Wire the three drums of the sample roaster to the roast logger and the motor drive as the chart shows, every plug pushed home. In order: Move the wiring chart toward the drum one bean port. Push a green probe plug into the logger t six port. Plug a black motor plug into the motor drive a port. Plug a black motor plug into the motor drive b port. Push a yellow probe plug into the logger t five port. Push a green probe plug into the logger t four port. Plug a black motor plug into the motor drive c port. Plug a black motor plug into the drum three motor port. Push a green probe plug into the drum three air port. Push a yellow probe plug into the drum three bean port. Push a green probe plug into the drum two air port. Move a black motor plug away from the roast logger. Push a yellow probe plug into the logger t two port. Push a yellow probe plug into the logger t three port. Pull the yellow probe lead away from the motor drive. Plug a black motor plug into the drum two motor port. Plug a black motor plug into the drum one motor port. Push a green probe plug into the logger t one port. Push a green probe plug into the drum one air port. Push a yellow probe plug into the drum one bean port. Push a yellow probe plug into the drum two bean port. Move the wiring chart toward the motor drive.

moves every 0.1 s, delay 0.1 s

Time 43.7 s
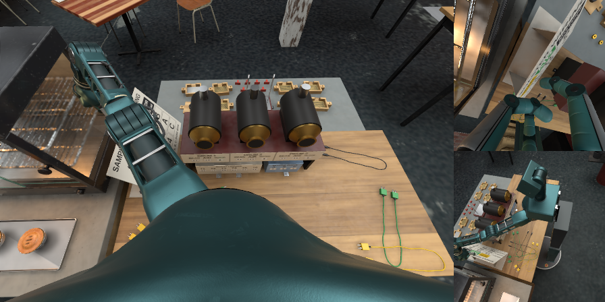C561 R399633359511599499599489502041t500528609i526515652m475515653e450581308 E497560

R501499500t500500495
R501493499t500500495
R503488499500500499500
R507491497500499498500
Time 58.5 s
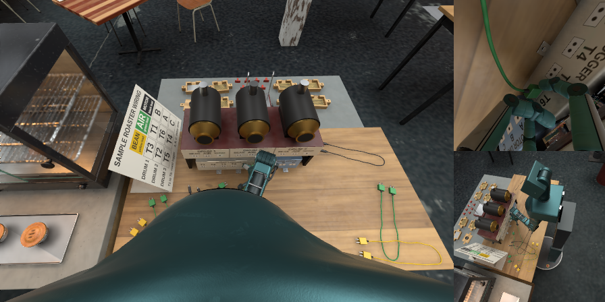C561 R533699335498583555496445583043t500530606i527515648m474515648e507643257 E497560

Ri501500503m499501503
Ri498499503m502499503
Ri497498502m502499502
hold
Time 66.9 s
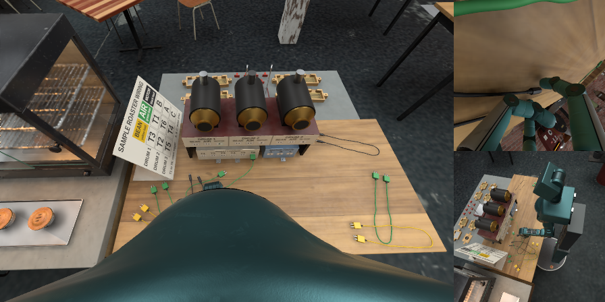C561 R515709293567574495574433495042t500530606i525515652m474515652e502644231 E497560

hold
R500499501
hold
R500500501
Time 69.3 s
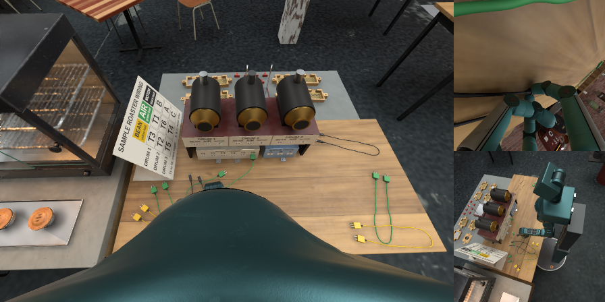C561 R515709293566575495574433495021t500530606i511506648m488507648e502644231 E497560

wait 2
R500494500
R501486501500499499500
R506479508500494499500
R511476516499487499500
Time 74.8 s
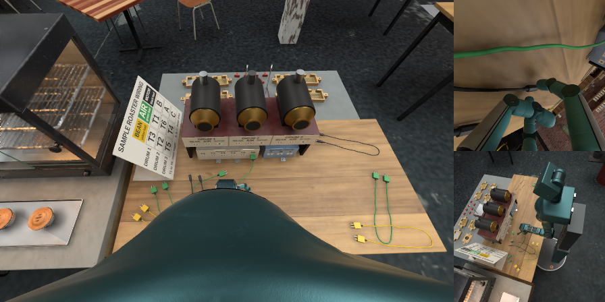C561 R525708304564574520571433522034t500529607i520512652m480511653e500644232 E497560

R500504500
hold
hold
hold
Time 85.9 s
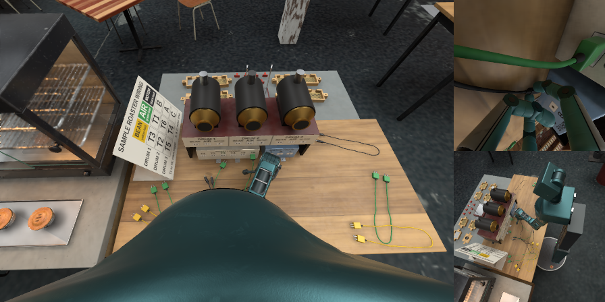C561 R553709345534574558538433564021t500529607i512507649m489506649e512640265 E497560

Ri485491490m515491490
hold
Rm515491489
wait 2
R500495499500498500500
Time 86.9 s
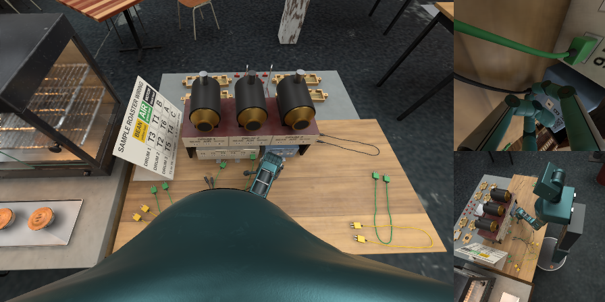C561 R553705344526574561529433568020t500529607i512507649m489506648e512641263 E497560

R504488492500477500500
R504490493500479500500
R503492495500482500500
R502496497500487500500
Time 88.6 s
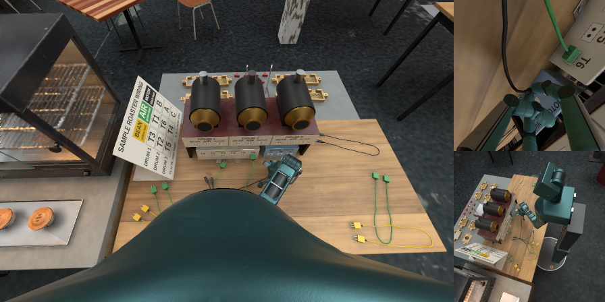C561 R554700341498574567498433574020t500529607i512507649m489506648e516640263 E497560

hold
hold
R500500501
R500500502499500500500
R500499507497499500500
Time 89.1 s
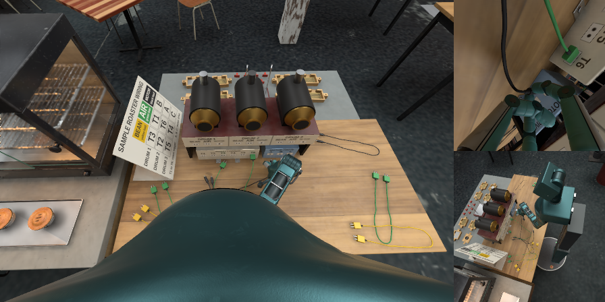C561 R554700342498575567498433575020t500529607i512507649m489506648e516640263 E497560

R500498511496499500500
R499499513497500500500
R499500511
R500500508
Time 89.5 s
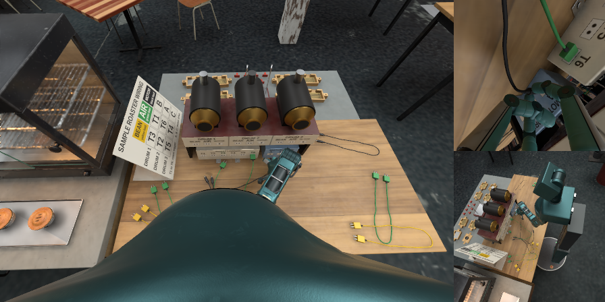C561 R554700346498577564498436577020t500529607i512507649m489506648e518638268 E497560

R500499505
R500499503
R500500503
hold
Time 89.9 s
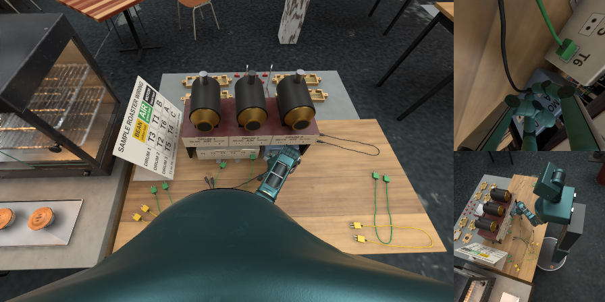C561 R554699348498577564498436577020t500529607i512507649m489506648e519637270 E497560

R500500502
R500500502
R500500503
hold
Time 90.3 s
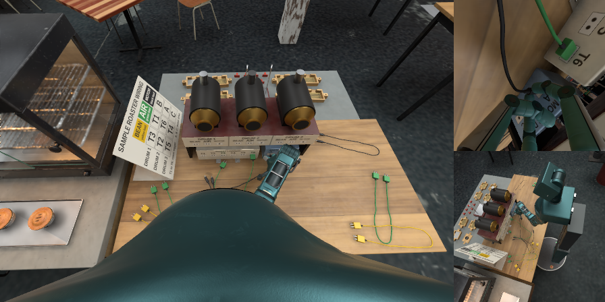C561 R554700349498577564498436577020t500529607i512507649m489506648e519637271 E497560

hold
hold
hold
hold
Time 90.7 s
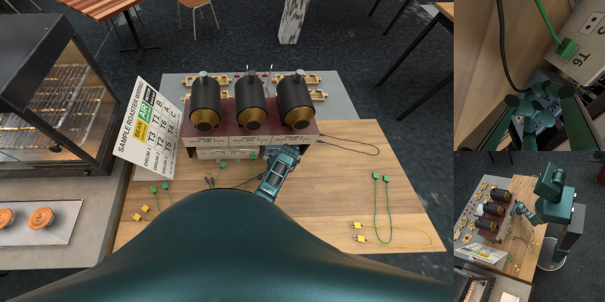C561 R554699349498577563498436577020t500529607i512507649m489506648e519637271 E497560

hold
R500500502
R500500503
hold
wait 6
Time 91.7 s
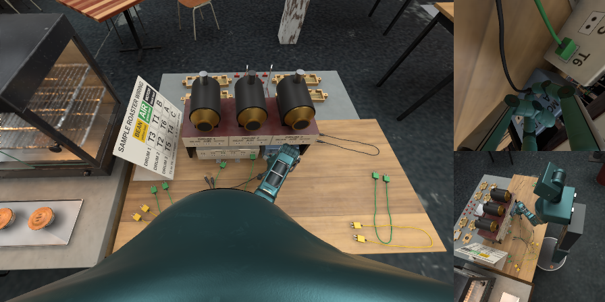C561 R554700349498577563498437577020t500529607i512507649m489506648e519637271 E497560

R500500503
hold
R500499504
hold
R500500504
hold
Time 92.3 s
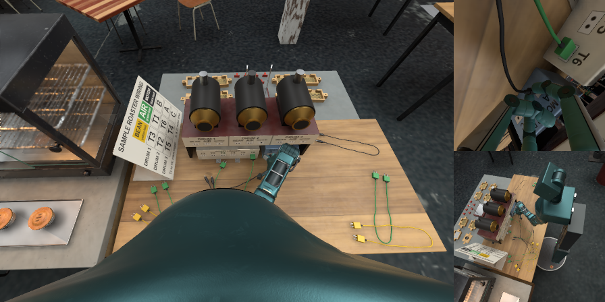C561 R554699349498577563498437577020t500529607i512507649m489506648e519637271 E497560

hold
hold
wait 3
R500500504
R500500505
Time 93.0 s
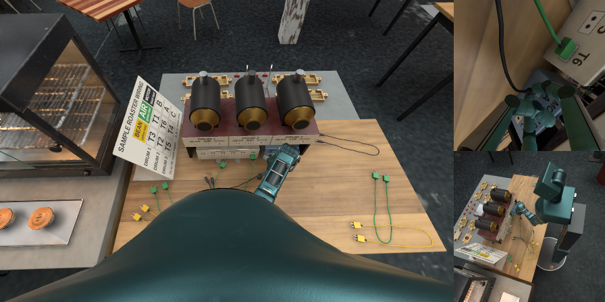C561 R554699349498577563498437577020t500529607i512507649m489506648e519637272 E497560

hold
hold
hold
hold
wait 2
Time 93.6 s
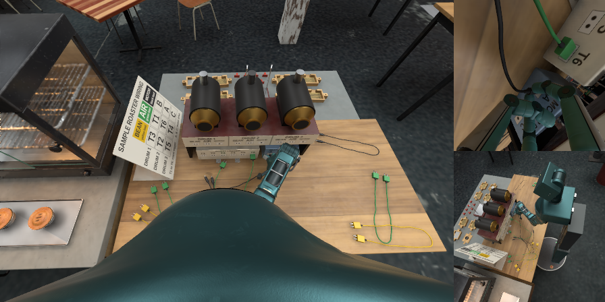C560 R554699350498577563498437577020t500529607i512507649m490506648e519637272 E497560

hold
R500500505
R500499506
hold
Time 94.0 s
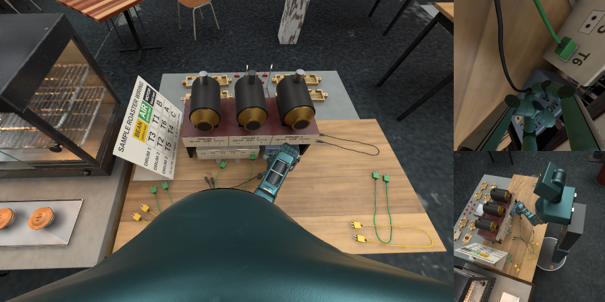C560 R554699350498577563498437577020t500529607i512507649m489506648e519637272 E497560

R500500506
hold
hold
hold
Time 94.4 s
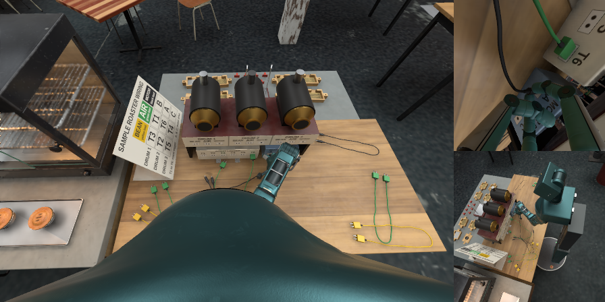C560 R554699350498577563498437577020t500529607i512507649m489506648e519637272 E497560

hold
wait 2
R500499506
R500499507
hold
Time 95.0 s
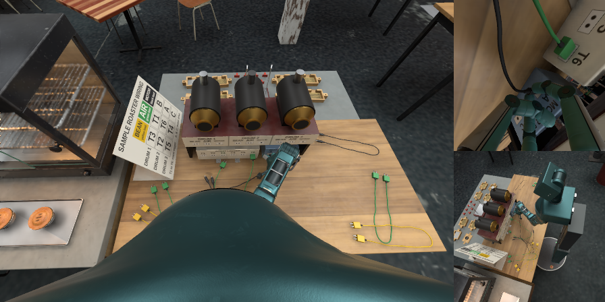C560 R554699350498578563498437578020t500529607i512507649m489506648e519637273 E497560

R500500507
Rt500500499
hold
R500499507
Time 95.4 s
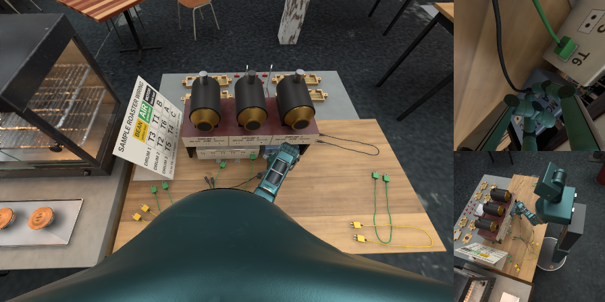C560 R554700350498578563498437578020t500529606i512507649m490506648e519637273 E497560

hold
Rt500500501
Rt500500498
hold
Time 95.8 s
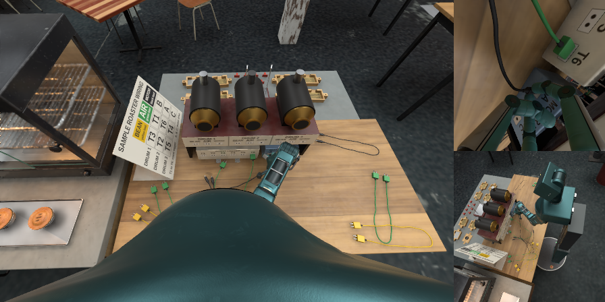C560 R554699351498578563498437578020t500529604i512507649m490506648e519636273 E497560

hold
R500499504
R500499503
hold
R500499502
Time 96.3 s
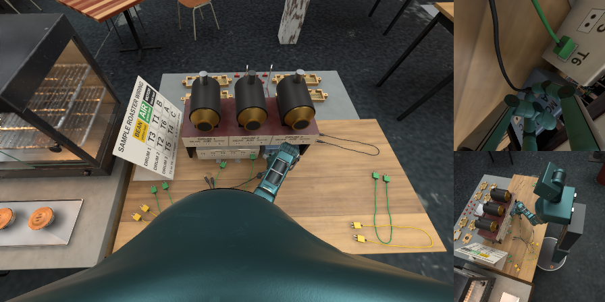C561 R554699350498577563498437577020t500529604i512507649m490506648e519637272 E497560

hold
hold
Rt500500502i502501498m499501497
Rt500500499i508504499m492504499
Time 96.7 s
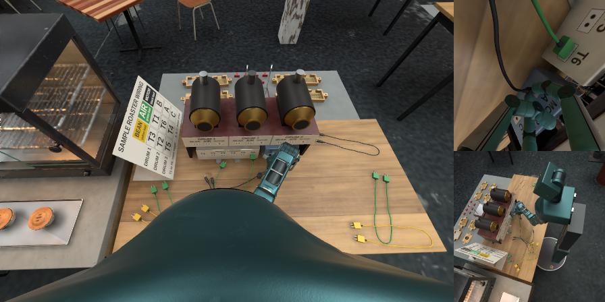C561 R554699350498577563498437577020t500529605i512507649m489506647e519637272 E497560

Ri508504499m492504499
Rt500500499i509505501m489506502
Ri502501503m496502504
Rt500500501i498499503m501499503
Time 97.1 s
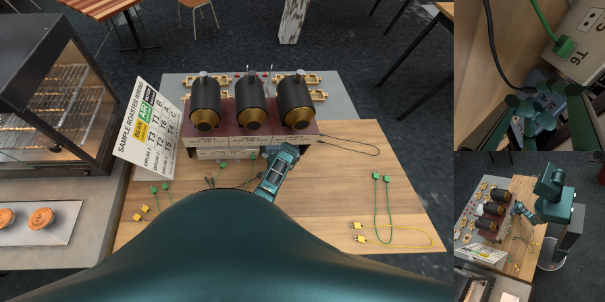C561 R554699350498577564498436577034t500529604i520512649m480512648e519637272 E497560

Rt500500501i496498502m504498502
Rt500500502i498499502m502499503
Rt500500502
Ri500500501m500500502
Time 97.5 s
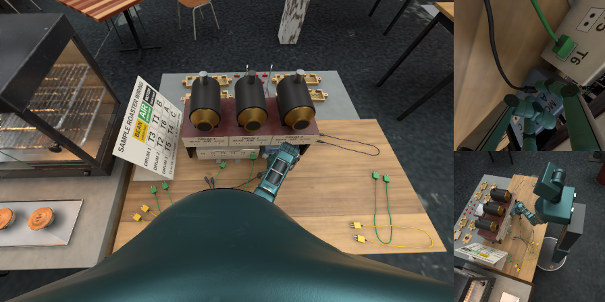C561 R554699350498577564498436577030t500529606i518510652m482510653e519637272 E497560

Rt500500501
hold
R500500499
R500502497
R500505496
R500505496
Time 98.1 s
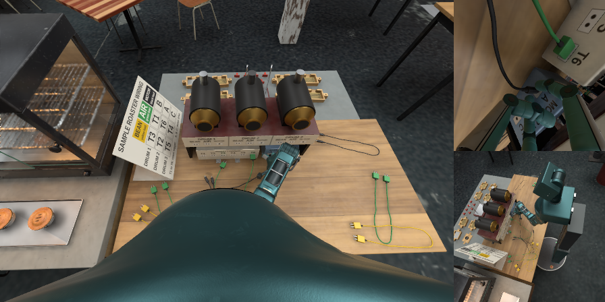C561 R554700350498577564497436577030t500529607i518510652m483510653e519637271 E497560

R500504496
hold
hold
hold
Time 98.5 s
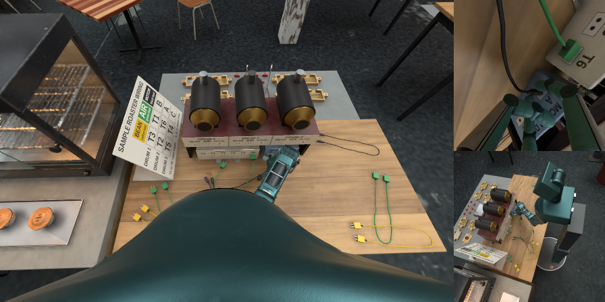C561 R554701349498577564498436577030t500529607i518510652m483510653e519637270 E497560

hold
hold
Ri493496500m507496500
hold
hold
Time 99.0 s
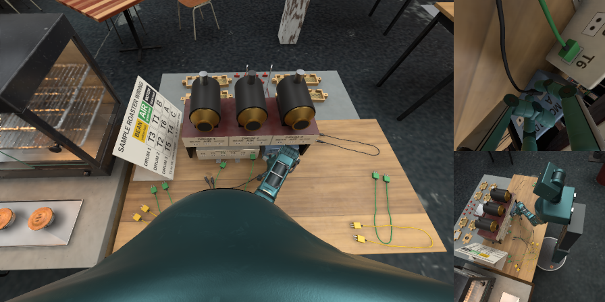C561 R554701349498577564498436577024t500529607i514508653m487508653e519637271 E497560

Ri492496499
Ri490494499m505497499
Ri490494498m507496498
Ri488493495m509495496
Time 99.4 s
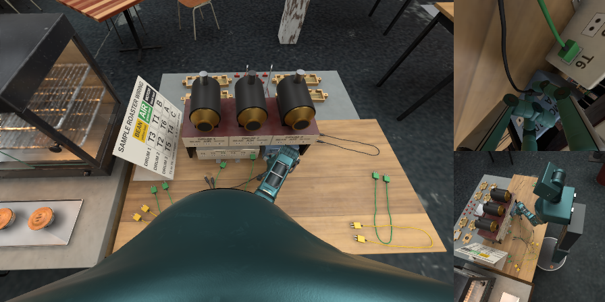C561 R554701349498577564497436577022t500529607i512507655m487507654e519637271 E497560

Ri488493493m511494494
Ri491495494m512493493
Ri494496495
hold
R500500500
